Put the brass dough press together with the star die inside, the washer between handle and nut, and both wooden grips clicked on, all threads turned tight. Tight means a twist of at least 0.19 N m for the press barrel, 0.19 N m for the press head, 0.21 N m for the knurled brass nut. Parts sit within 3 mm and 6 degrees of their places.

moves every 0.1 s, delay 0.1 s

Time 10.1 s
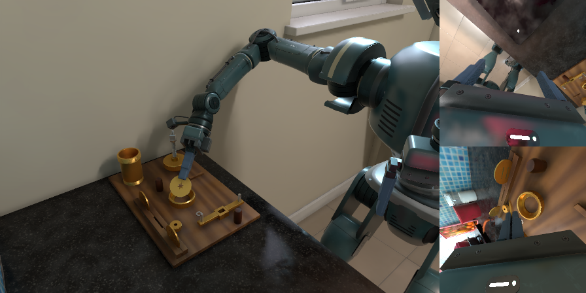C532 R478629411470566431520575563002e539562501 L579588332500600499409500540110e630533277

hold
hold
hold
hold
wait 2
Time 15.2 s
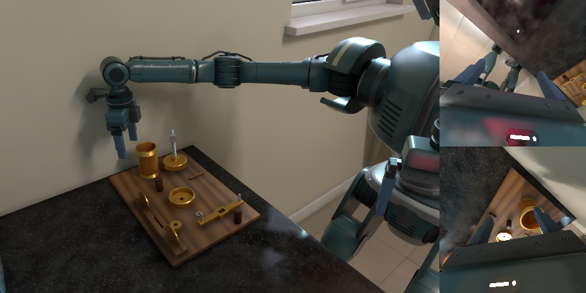C532 R438618432500600500507500600085e507571460 L579588332500600499409500540110e630533277

hold
hold
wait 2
R507500506
R514500513
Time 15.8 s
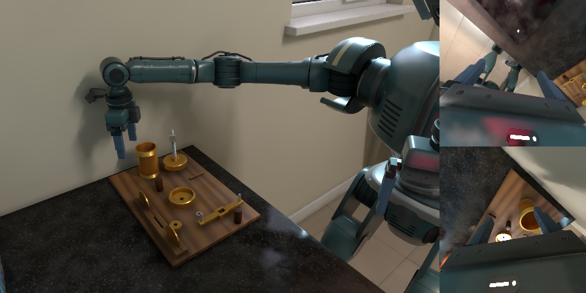C532 R438618432500600500506500600085e507571460 L579588332500600499409500540110e630533277

R520500522
R524501525
R517501517
hold
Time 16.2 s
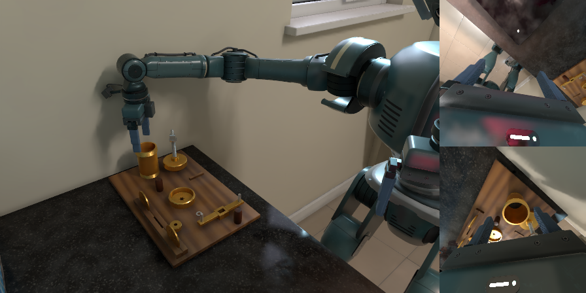C532 R448618441499600500506500600085e514571475 L579588332500600499409500540110e630533277

hold
hold
hold
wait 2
R500508500
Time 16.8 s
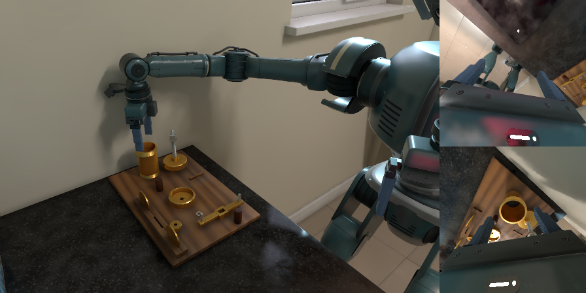C532 R448618441500600500506500600085e514571475 L579588332500600499409500540110e630533277

R501516500
R501521501e502502503
R500521500e501503501
R499516500e499502499
